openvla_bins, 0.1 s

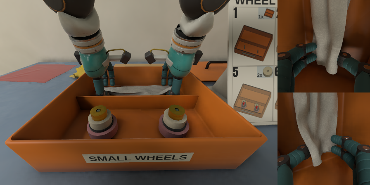R 98 -17 342, 1 56 83, 0 -83 56, 28, tips 0 -24 145, 12 21 146, -12 21 147. L -103 -16 340, 0 56 83, 1 83 -56, 28, tips 0 24 145, 12 -21 147, -12 -21 146. Base. Head 0 32. Camera 199, 0 -85 -53

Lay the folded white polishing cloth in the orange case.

128 128 128 128 128 128 61 128 128 128 128 128 128 128 128 128 128 128 128 128 128 128 61 128 128 128 128 128 128 128 128 128 128 128 128 128 128
